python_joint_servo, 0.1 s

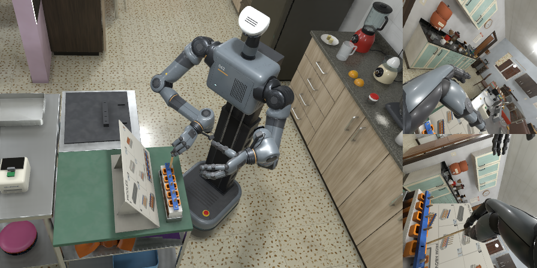R joints 30 29 -75 119 -39 -88 51, 485 10 1116, 65 -32 -69, 75 44 50, 0, tips 16 41 123, 24 53 125, 6 45 65, -13 42 58. L joints 15 20 18 135 54 -76 80, 555 218 1363, 34 -93 -16, -92 -36 14, 96, tips 17 13 122, 29 -106 123, 6 -107 125, -18 -107 121. Torso joints 824. Base. Camera 1258 572 2351, -58 -33 -75, -65 74 17
right.servo_j([0.531, 0.504, -1.303, 2.069, -0.682, -1.535, 0.898])
right.gripper.move(0.000)
right.move_thumb(0.016, 0.041, 0.123)
right.move_index(0.024, 0.053, 0.125)
right.move_middle(0.006, 0.045, 0.065)
right.move_ring(-0.013, 0.042, 0.058)
left.servo_j([0.263, 0.342, 0.310, 2.361, 0.938, -1.331, 1.403])
left.gripper.move(0.096)
left.move_thumb(0.017, 0.013, 0.122)
left.move_index(0.029, -0.106, 0.123)
left.move_middle(0.006, -0.107, 0.125)
left.move_ring(-0.018, -0.107, 0.121)
torso.move(0.824)
base.move(0.000, 0.000, 0.000)

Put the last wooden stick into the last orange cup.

right.servo_j([0.524, 0.507, -1.308, 2.061, -0.688, -1.521, 0.910])
right.move_thumb(0.017, 0.048, 0.121)
right.move_index(0.023, 0.047, 0.123)
right.move_ring(-0.013, 0.041, 0.059)
left.servo_j([0.263, 0.342, 0.313, 2.359, 0.941, -1.331, 1.401])
